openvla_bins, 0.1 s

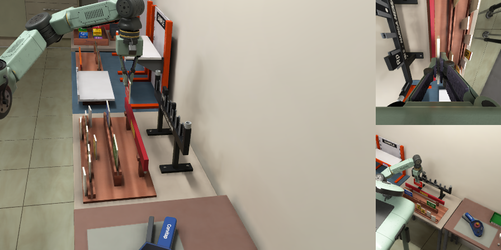R -205 -154 1318, -10 89 44, -96 3 -28, 4. Base. Camera 1530, 9 -89 -45

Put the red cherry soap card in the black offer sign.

138 116 140 128 128 128 0 128 128 128
